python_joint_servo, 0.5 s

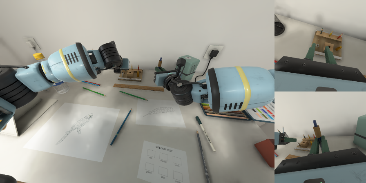R joints 147 26 -123 106 -4 -55 -58, 704 -50 125, 94 34 -9, 34 -94 -2, 10. L joints 128 31 -84 88 -135 72 65, 749 164 89, 75 4 -66, 5 -100 0, 32. Torso joints 207. Base. Camera 258 10 368, 73 9 -68, 12 -99 0
right.servo_j([2.559, 0.452, -2.145, 1.852, -0.075, -0.963, -1.021])
right.gripper.move(0.010)
left.servo_j([2.226, 0.537, -1.465, 1.536, -2.348, 1.254, 1.133])
left.gripper.move(0.032)
torso.move(0.207)
base.move(0.000, 0.000, 0.000)

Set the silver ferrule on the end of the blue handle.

right.gripper.move(0.000)
left.servo_j([2.201, 0.530, -1.476, 1.518, -2.406, 1.257, 1.190])
